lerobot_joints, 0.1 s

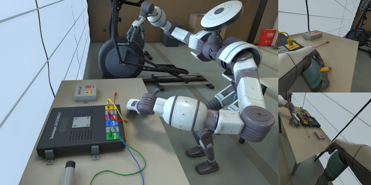R joints 126 82 -57 118 -80 81 -171, 603 -382 290, 0 0 -100, 87 50 0, 119, tips 21 -14 152, 30 130 154, 6 130 154. L joints 100 62 -68 98 117 -58 -7, 709 217 2, -39 -42 -82, -74 67 1, 13, tips 24 -35 134, 26 -81 135, 9 -54 92. Torso joints 270. Base. Camera 947 1106 635, -22 -85 -48, -97 22 5
{"right_j1.pos": 126.0, "right_j2.pos": 82.1, "right_j3.pos": -57.3, "right_j4.pos": 118.3, "right_j5.pos": -79.9, "right_j6.pos": 81.4, "right_j7.pos": -170.7, "right_grip.pos": 100, "right_thumb_x.pos": 21.3, "right_thumb_y.pos": -13.7, "right_thumb_z.pos": 151.9, "right_index_x.pos": 29.9, "right_index_y.pos": 129.6, "right_index_z.pos": 153.6, "right_middle_x.pos": 5.8, "right_middle_y.pos": 130.3, "right_middle_z.pos": 154.5, "left_j1.pos": 100.2, "left_j2.pos": 62.0, "left_j3.pos": -67.7, "left_j4.pos": 98.4, "left_j5.pos": 117.0, "left_j6.pos": -58.5, "left_j7.pos": -7.0, "left_grip.pos": 11, "left_thumb_x.pos": 24.2, "left_thumb_y.pos": -34.8, "left_thumb_z.pos": 133.7, "left_index_x.pos": 25.9, "left_index_y.pos": -81.4, "left_index_z.pos": 135.3, "left_middle_x.pos": 8.9, "left_middle_y.pos": -54.5, "left_middle_z.pos": 92.4, "t1.pos": 270.2, "forward.pos": 0.0, "left.pos": 0.0, "turn_left.pos": 0.0}

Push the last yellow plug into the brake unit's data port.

{"right_j1.pos": 126.0, "right_j2.pos": 82.1, "right_j3.pos": -57.3, "right_j4.pos": 118.3, "right_j5.pos": -79.9, "right_j6.pos": 81.3, "right_j7.pos": -170.7, "right_grip.pos": 100, "right_thumb_x.pos": 21.2, "right_thumb_y.pos": -13.5, "right_thumb_z.pos": 151.9, "right_index_x.pos": 30.0, "right_index_y.pos": 129.5, "right_index_z.pos": 153.6, "right_middle_x.pos": 5.7, "right_middle_y.pos": 130.2, "right_middle_z.pos": 154.5, "left_j1.pos": 100.2, "left_j2.pos": 62.0, "left_j3.pos": -67.7, "left_j4.pos": 98.4, "left_j5.pos": 117.0, "left_j6.pos": -58.5, "left_j7.pos": -7.0, "left_grip.pos": 10, "left_thumb_x.pos": 24.2, "left_thumb_y.pos": -36.7, "left_thumb_z.pos": 133.7, "left_index_x.pos": 25.9, "left_index_y.pos": -79.4, "left_index_z.pos": 135.3, "left_middle_x.pos": 8.9, "left_middle_y.pos": -54.5, "left_middle_z.pos": 92.5, "t1.pos": 270.2, "forward.pos": 0.1, "left.pos": 0.2, "turn_left.pos": 0.0}
